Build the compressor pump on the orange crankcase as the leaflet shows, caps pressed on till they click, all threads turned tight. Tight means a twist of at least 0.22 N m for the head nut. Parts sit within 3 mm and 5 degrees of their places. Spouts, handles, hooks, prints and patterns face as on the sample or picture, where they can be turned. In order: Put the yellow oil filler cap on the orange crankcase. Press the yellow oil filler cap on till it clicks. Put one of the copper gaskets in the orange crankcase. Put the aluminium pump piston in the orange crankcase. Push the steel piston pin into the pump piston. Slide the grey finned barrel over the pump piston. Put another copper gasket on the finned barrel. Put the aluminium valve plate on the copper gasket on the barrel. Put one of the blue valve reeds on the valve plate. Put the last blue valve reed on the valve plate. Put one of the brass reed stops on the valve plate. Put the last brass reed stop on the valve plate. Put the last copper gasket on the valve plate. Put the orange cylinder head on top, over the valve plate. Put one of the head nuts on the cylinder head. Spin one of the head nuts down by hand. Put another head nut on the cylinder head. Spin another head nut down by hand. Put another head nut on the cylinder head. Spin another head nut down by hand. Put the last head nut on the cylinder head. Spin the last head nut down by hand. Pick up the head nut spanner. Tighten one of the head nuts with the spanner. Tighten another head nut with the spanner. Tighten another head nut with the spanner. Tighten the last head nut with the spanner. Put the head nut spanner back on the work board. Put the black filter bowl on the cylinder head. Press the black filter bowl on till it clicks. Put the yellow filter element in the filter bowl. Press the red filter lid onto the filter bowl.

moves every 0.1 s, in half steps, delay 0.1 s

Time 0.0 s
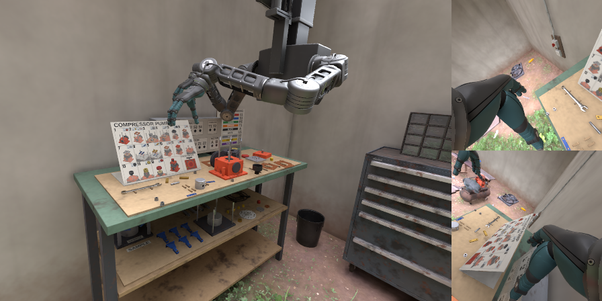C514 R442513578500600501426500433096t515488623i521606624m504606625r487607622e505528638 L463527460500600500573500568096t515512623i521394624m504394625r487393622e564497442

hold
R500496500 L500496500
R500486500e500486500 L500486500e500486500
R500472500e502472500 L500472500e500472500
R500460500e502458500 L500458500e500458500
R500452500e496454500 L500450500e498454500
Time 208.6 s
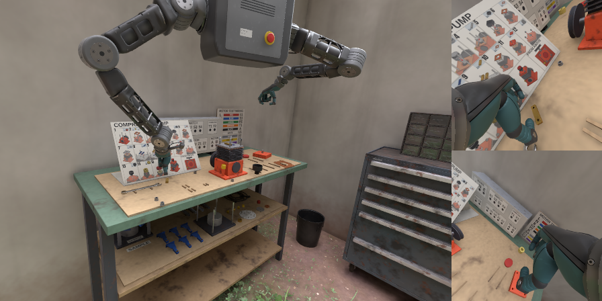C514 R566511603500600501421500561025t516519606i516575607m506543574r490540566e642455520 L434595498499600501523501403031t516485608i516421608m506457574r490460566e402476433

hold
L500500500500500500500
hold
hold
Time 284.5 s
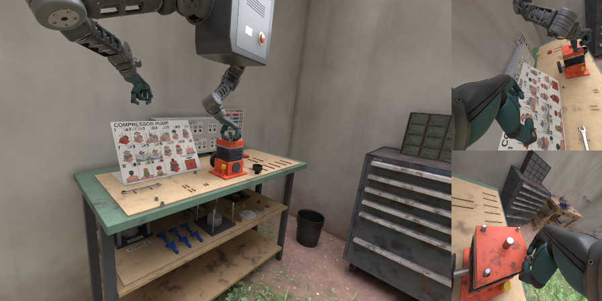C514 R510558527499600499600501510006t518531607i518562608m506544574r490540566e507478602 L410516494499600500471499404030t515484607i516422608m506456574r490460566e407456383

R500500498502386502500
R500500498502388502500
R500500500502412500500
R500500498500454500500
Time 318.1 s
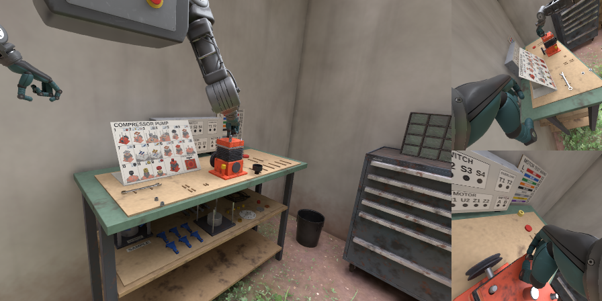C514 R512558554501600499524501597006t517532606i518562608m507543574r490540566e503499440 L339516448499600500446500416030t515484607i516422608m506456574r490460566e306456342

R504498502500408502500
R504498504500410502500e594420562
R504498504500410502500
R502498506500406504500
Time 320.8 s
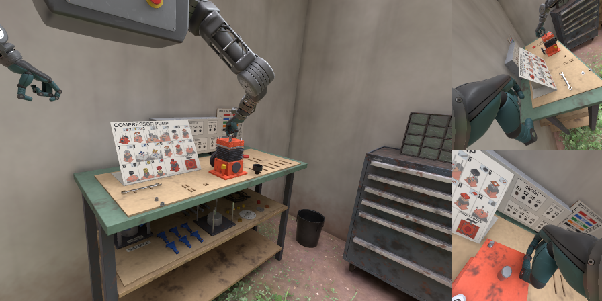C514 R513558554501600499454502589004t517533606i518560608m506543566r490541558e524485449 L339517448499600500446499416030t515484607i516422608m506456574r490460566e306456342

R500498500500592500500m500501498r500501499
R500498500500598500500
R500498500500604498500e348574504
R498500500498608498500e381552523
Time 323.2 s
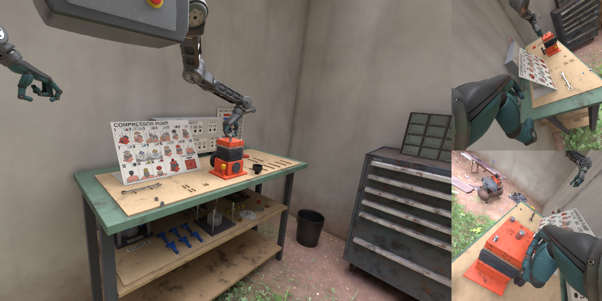C514 R511558554501600499425500433004t519534606i518561608m506545563r490543555e461473529 L339517448499600500446500416030t515484607i516422608m506456574r490460566e306456342

Rt500504498i501496498
Rt500503498i500496498r500500501
Rt500501499i500498499
Rt500499500i500501500r500500499
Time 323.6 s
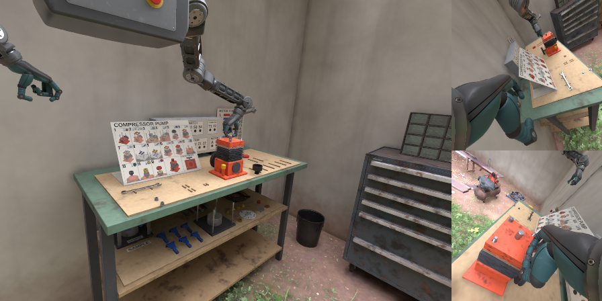C514 R511558554500600499425500434004t518534606i518560608m506545563r490543556e461473529 L339517448499600500446499416030t515484607i516422608m506456574r490460566e306456342

R500500502500468500500t500498500i500502500r500500499
R498500500500426500500e466518485
R496502498500396500500t500499500
R498500498500388500500m500499502r500499502
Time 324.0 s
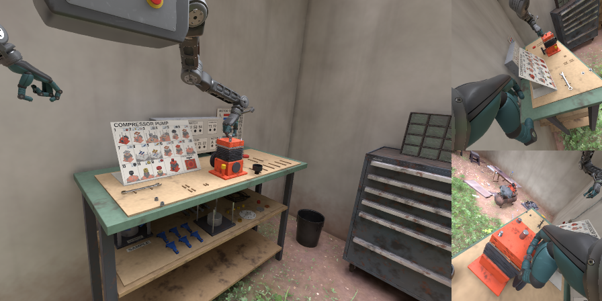C514 R511558554500600500450500414007t518532606i518562608m506545563r490543555e459475527 L339517448499600500446499416030t515484607i516422608m506456574r490460566e306456342

R502500498498386498500m500499505r500498506
R500500498498386498500t499500500m500500506r500498507e422538440
R500500498498386500500m500500506r500498507
R500500500500388500500m500500506r500499505
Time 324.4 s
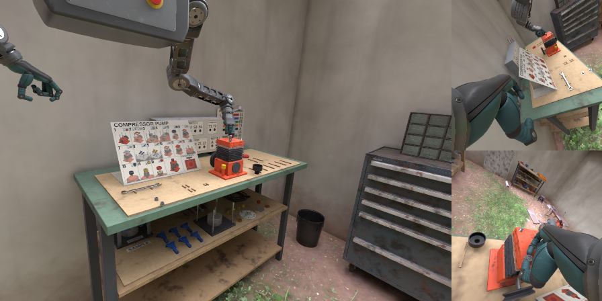C514 R511558554501600499527499404006t518532606i518562608m506545568r490541561e444483518 L339516448499600500446499416030t515484607i516422608m506456574r490460566e306456342

R502502498500388500500m500499505e420520428
R502500498500388500500m500500502e411486450
R502498500500394498500t500500501m500500501r500500501e415460474
R504498500500404498500m500500501e430452490
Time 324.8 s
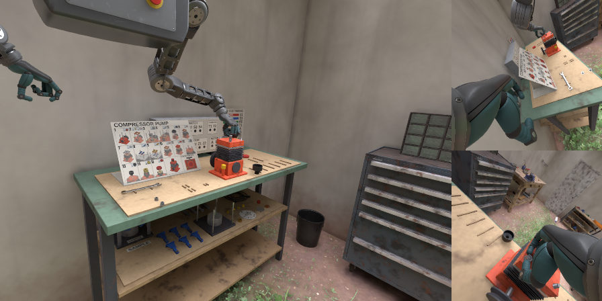C514 R511558554500600500591500459006t518532606i518562608m506544573r490540565e424484503 L339516448499600500446499416030t515484607i516422608m506456574r490460566e306456342

R502502498500414498500e448450507
R502500498500422498500e464454515
R502500498498430498500e480468511
R504500498498434498500t500500499e492494496
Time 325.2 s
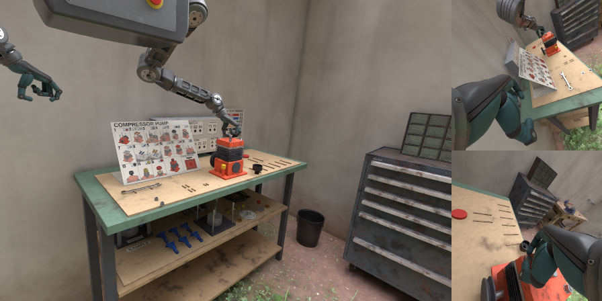C514 R511558554500600500599500515007t518531607i518562608m506544574r490540566e416475505 L339516448499600500446499416030t515484607i516422608m506456574r490460566e306456342

R504500498498432498500e503526472
R504502498500426500500e511548456
R502500500500420500500t499501499e523556455
R502500504500412500500e535556465
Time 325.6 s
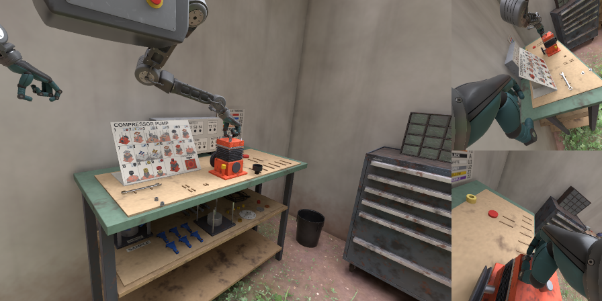C514 R512558553501600499584500555007t518531606i518562608m506544574r490540566e416479500 L339516448499600500446499416030t515484607i516422608m506456574r490460566e306456342

R500500504500404500500t499501500e548548485
R502500504498394502500e562536516
R502498504498388502500e573522544
R502500504500386502500e587526540
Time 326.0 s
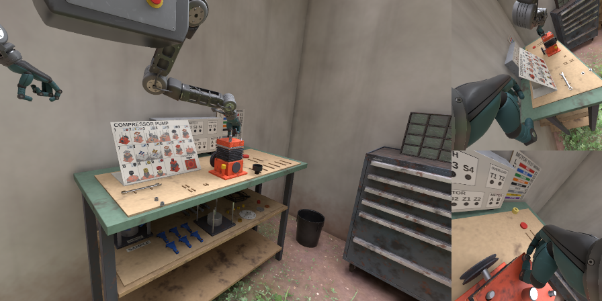C514 R513558554502600498521501598006t517532606i518562608m506544574r490540566e429489500 L339517448499600500446500416030t515484607i516422608m506456574r490460566e306456342

R498500504500386502500e598542513
R498500502498384502500t501500500
R496500502498384502500e612546485
R498500500498384502500
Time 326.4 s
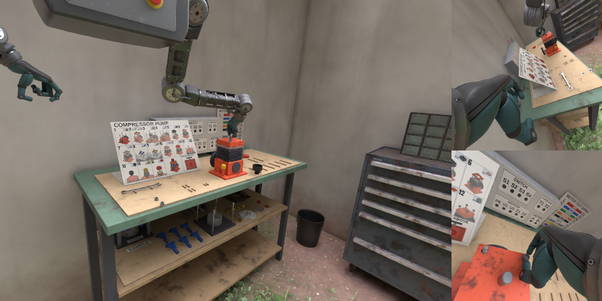C514 R513558554502600500453501588006t517532606i518562608m506544574r490540566e443496500 L339516448499600500446500416030t515484607i516422608m506456574r490460566e306456342

R496500500498386502500
R496502498496414502500
R498502498496456502500
hold
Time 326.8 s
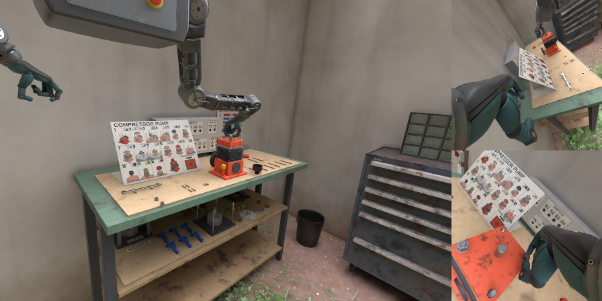C514 R512558555501600500408501539006t518532606i518562608m506544574r490540566e465501498 L339516448499600500446500416030t515484607i516422608m506456574r490460566e306456342

R500500498
Rt500501500i500499500
Rt499505500i500495500
hold
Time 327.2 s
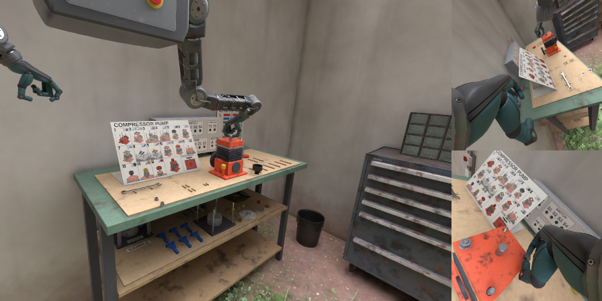C514 R512558555501600499408501538006t518532606i518562608m506544574r490540566e465501498 L339517448499600500446500416030t515484607i516422608m506456574r490460566e306456342

Rt500500499i500499499
Rt501501498i501497497m500500498r500500498
Rt501504497i501495496m500500497r500500497
Rm500500497
Rt500505498i501494497m500500497r500500497
